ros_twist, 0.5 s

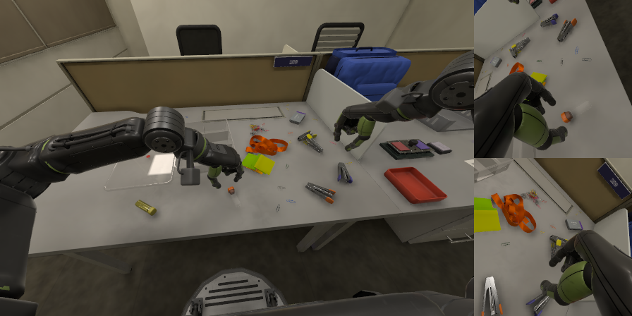R 403 -332 161, 0 0 -100, 99 17 0, 14, tips 15 27 124, 15 67 125, 6 44 74, -10 40 66, -21 39 60. L 364 -8 76, 0 0 -100, -30 95 0, 23, tips 15 -20 124, 15 -73 126, 6 -44 75, -10 -40 66, -21 -39 59. Base. Head -6 46. Camera 101 -9 441, 69 -7 -72, -10 -100 0

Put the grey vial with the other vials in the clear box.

right_twist: {linear: {x: 0.000, y: 0.000, z: 0.000}, angular: {x: 0.00, y: 0.00, z: 0.00}}
right_gripper: {position: 0.013}
right_thumb: {thumb_x: 0.000, thumb_y: 0.000, thumb_z: 0.000}
right_index: {index_x: 0.000, index_y: 0.000, index_z: 0.000}
right_middle: {middle_x: 0.000, middle_y: 0.000, middle_z: 0.000}
right_ring: {ring_x: 0.000, ring_y: 0.000, ring_z: 0.000}
right_little: {little_x: 0.000, little_y: 0.000, little_z: 0.000}
left_twist: {linear: {x: -0.014, y: -0.036, z: -0.091}, angular: {x: 0.00, y: 0.00, z: 0.06}}
left_gripper: {position: 0.023}
left_thumb: {thumb_x: 0.000, thumb_y: 0.000, thumb_z: 0.000}
left_index: {index_x: 0.000, index_y: 0.000, index_z: 0.000}
left_middle: {middle_x: 0.000, middle_y: 0.000, middle_z: 0.000}
left_ring: {ring_x: 0.000, ring_y: 0.000, ring_z: 0.000}
left_little: {little_x: 0.000, little_y: 0.000, little_z: 0.000}
cmd_vel: {linear: {x: 0.000, y: 0.000}, angular: {z: 0.000}}
head: {pan: 0.00, tilt: 0.00}
